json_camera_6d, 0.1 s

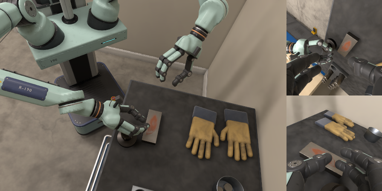R -5 107 783, 83 31 47, 15 70 -70, 11, tips 0 -16 176, 15 22 178, -15 13 178. L 101 -67 770, -52 81 28, 73 25 63, 60, tips 0 42 177, 15 -41 178, -15 -41 178. Camera 816, 8 -53 -85
{"right": {"position": [-0.005, 0.107, 0.783], "rotation": [0.546, -0.649, -0.530, 0.146, 0.697, -0.702], "gripper": 0.011, "thumb": [0.000, -0.016, 0.176], "index": [0.015, 0.022, 0.178], "middle": [-0.015, 0.013, 0.178]}, "left": {"position": [0.101, -0.067, 0.770], "rotation": [-0.443, -0.535, 0.719, 0.733, 0.246, 0.634], "gripper": 0.060, "thumb": [0.000, 0.042, 0.177], "index": [0.015, -0.041, 0.178], "middle": [-0.015, -0.041, 0.178]}}

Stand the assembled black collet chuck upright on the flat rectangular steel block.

{"right": {"position": [-0.006, 0.108, 0.783], "rotation": [0.546, -0.648, -0.531, 0.144, 0.696, -0.703], "gripper": 0.003, "thumb": [0.000, -0.012, 0.176], "index": [0.015, 0.018, 0.178], "middle": [-0.015, 0.008, 0.178]}, "left": {"position": [0.101, -0.067, 0.769], "rotation": [-0.443, -0.535, 0.719, 0.733, 0.246, 0.634], "gripper": 0.060, "thumb": [0.000, 0.042, 0.177], "index": [0.015, -0.041, 0.178], "middle": [-0.015, -0.041, 0.178]}}
